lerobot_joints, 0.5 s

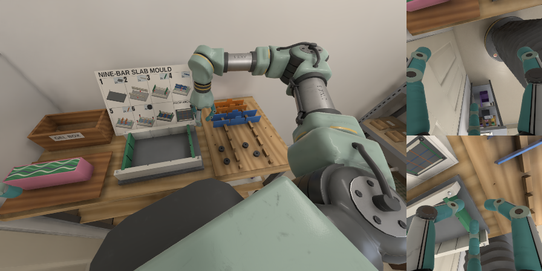R joints 99 48 -97 108 -117 103 10, 481 -236 125, 2 3 -100, -96 -29 -3, 39, tips 0 -27 147, 24 14 147, -24 13 147. L joints 129 65 -93 127 -105 133 -72, 314 302 299, 0 0 -100, 0 -100 0, 142, tips 0 82 147, 71 -41 147, -71 -41 147. Torso joints 361. Base. Head -28 50. Camera 93 -36 540, 56 -30 -77, -47 -88 0
{"right_j1.pos": 98.9, "right_j2.pos": 47.8, "right_j3.pos": -97.4, "right_j4.pos": 107.6, "right_j5.pos": -116.8, "right_j6.pos": 102.9, "right_j7.pos": 10.2, "right_grip.pos": 27, "right_thumb_x.pos": 0.0, "right_thumb_y.pos": -27.5, "right_thumb_z.pos": 147.0, "right_index_x.pos": 23.8, "right_index_y.pos": 13.7, "right_index_z.pos": 146.7, "right_middle_x.pos": -23.7, "right_middle_y.pos": 13.4, "right_middle_z.pos": 146.7, "left_j1.pos": 129.2, "left_j2.pos": 64.9, "left_j3.pos": -92.9, "left_j4.pos": 127.4, "left_j5.pos": -105.2, "left_j6.pos": 132.8, "left_j7.pos": -72.2, "left_grip.pos": 100, "left_thumb_x.pos": 0.0, "left_thumb_y.pos": 82.0, "left_thumb_z.pos": 146.6, "left_index_x.pos": 71.1, "left_index_y.pos": -41.1, "left_index_z.pos": 146.5, "left_middle_x.pos": -71.1, "left_middle_y.pos": -41.0, "left_middle_z.pos": 146.5, "t1.pos": 360.7, "forward.pos": 0.0, "left.pos": 0.0, "turn_left.pos": 0.0, "pan.pos": -28.3, "tilt.pos": 50.2}

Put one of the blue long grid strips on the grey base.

{"right_j1.pos": 101.1, "right_j2.pos": 64.2, "right_j3.pos": -100.0, "right_j4.pos": 102.8, "right_j5.pos": -119.5, "right_j6.pos": 107.4, "right_j7.pos": 11.8, "right_grip.pos": 27, "right_thumb_x.pos": 0.0, "right_thumb_y.pos": -27.4, "right_thumb_z.pos": 147.1, "right_index_x.pos": 23.9, "right_index_y.pos": 13.3, "right_index_z.pos": 146.2, "right_middle_x.pos": -23.5, "right_middle_y.pos": 13.4, "right_middle_z.pos": 146.8, "left_j1.pos": 129.1, "left_j2.pos": 64.8, "left_j3.pos": -92.9, "left_j4.pos": 127.4, "left_j5.pos": -105.3, "left_j6.pos": 132.8, "left_j7.pos": -72.2, "left_grip.pos": 100, "left_thumb_x.pos": 0.0, "left_thumb_y.pos": 82.0, "left_thumb_z.pos": 146.6, "left_index_x.pos": 71.1, "left_index_y.pos": -41.1, "left_index_z.pos": 146.5, "left_middle_x.pos": -71.1, "left_middle_y.pos": -41.1, "left_middle_z.pos": 146.5, "t1.pos": 360.7, "forward.pos": 0.0, "left.pos": 0.0, "turn_left.pos": 0.0, "pan.pos": -28.3, "tilt.pos": 50.2}
